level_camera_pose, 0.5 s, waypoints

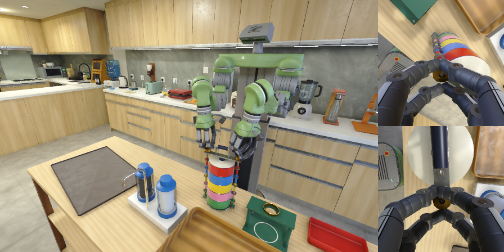R 85 361 680, 13 99 -7, -50 1 -87, 0, tips 18 -8 148, 18 1 144, -18 5 147, -18 -1 144. L 209 360 613, -12 99 7, -97 -10 -21, 0, tips 19 3 145, 18 -7 147, -18 -2 144, -18 7 148. Base. Camera 642, 0 37 93, 100 -1 0
R521590420513599493450501413000t500500500i500500500m500500500r500500500 L552590403488599507403490479000t500500500i500500500m500500500r500500500 B500500500

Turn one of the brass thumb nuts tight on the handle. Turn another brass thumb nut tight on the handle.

R517590421532594488472497404035t500483499i500525503m500520499r500475503 L549584404477596513442497419036t500522501i500480499m500476502r500519499
